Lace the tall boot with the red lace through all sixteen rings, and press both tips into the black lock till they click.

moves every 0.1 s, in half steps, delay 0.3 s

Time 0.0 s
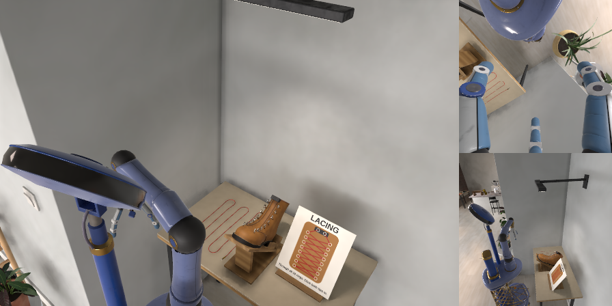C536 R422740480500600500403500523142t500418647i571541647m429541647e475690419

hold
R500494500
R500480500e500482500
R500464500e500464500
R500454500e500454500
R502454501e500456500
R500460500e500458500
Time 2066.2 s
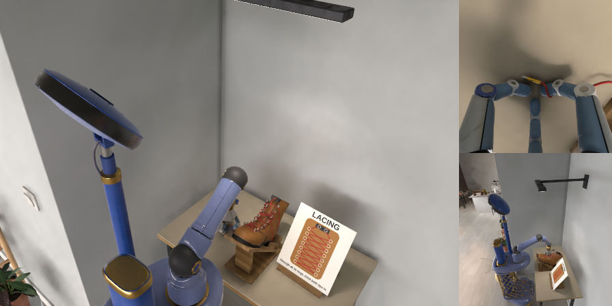C536 R504849576500600500552500415018t500483632i515509633m485508632e509727521

Rt500508498
Rt500510495
Rt500510495
Rt500510494
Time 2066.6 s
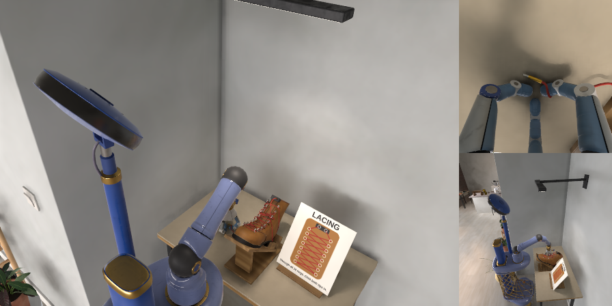C536 R504848576500600500552500415015t500488634i515509633m485508632e509726521

Rt500509494
Rt500509494
Rt500509493
Rt500508493
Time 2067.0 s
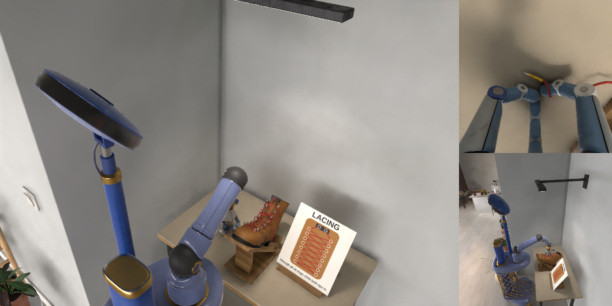C536 R504849576500600500552500415008t500502626i515509633m485508632e509726521

Rt500508492
Rt500508492
Rt500507492
Rt500507494
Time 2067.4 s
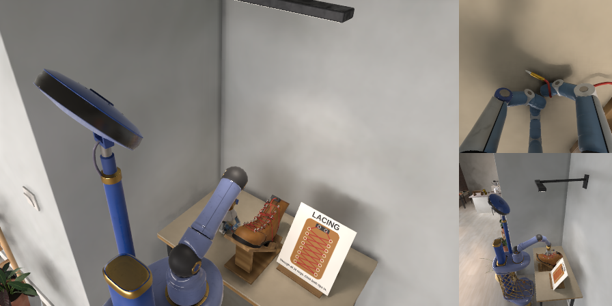C536 R504849576500600500552500415014t500512617i515509633m485508632e509726521

Rt500507492
Rt500506492
Rt500506491
Rt500506492
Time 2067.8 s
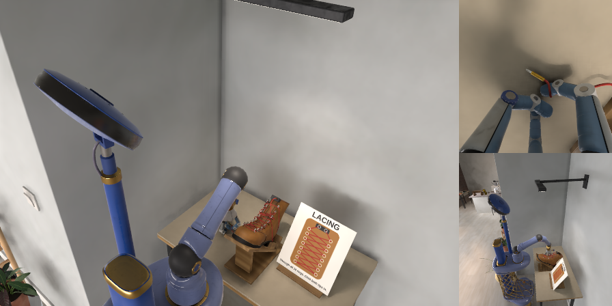C536 R504849576500600500552500415020t500520610i515509633m485508632e509726521

hold
Rt500502497
Rt500501499
Rt500500501
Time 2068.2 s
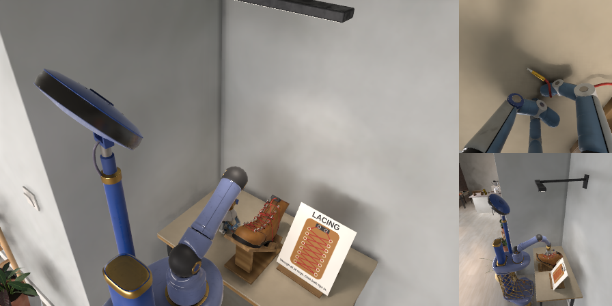C536 R504849576500600500552500415025t500527599i515509633m485508632e509726521

hold
Rt500500501
Rt500500498
Rt500499498
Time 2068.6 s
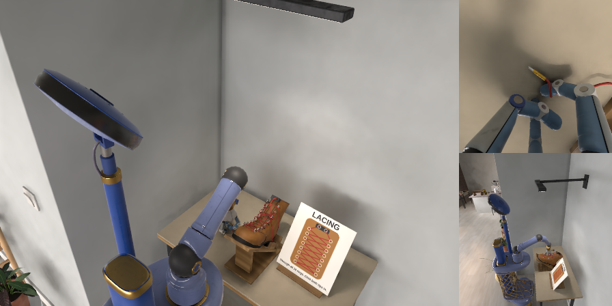C536 R504849576500600500552500415025t500527600i515509633m485508632e509726521

hold
hold
R500496500t500484520i496498500m503499500
R500492500t500457533i501501500m499501500
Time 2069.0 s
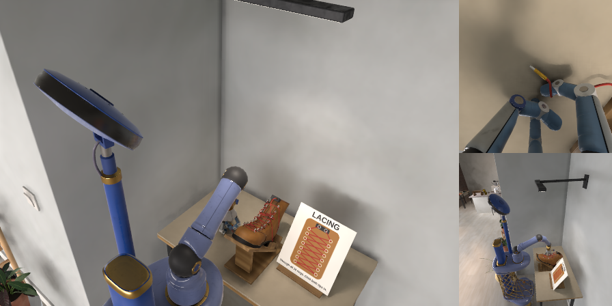C536 R504849576500600500552500415024t500527598i515509633m485508632e509726521

R500492500t500454529i506504500m493504500
R500492500t500460516i512507500m488507500
R500492500t500474508i515509504m485509504
R498494499t500483506i512507505m488507505
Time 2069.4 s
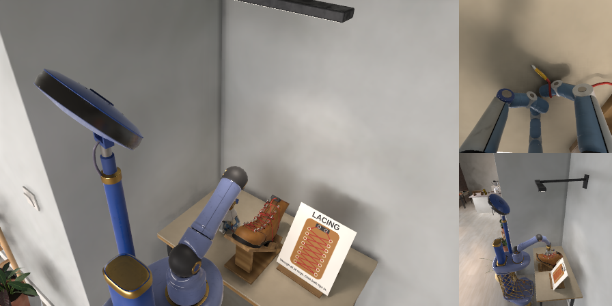C536 R504847576500600500552500415012t500493627i515509633m485509632e509726521

R498494499
R500492500t500496502
R501492498
R501492498i501500500
